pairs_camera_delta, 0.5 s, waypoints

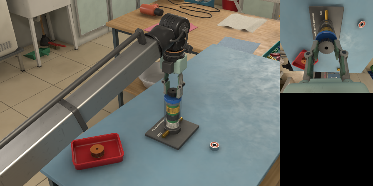R 111 -6 1134, 4 84 54, 83 27 -48, 36. Base. Camera 788, -4 -84 -54

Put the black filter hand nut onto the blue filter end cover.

position x=+0 y=+2 z=+1 rotation rx=-1.5 ry=-31.6 rz=-20.3 grip=+13 | base forward=+0 left=+1 turn_left=+0.0
